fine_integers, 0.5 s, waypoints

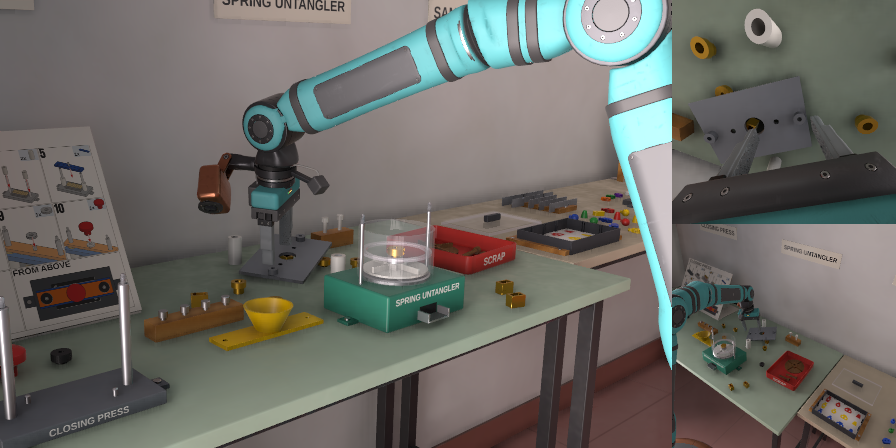R 793 156 52, 13 -12 -98, -48 86 -17, 72. Camera -207 982 396, 70 -68 -23, -69 -72 2
79327,15636,5242,-7735,29426,-2335,7239

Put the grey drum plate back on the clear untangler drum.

79663,15337,1875,-7842,29317,-2424,7239
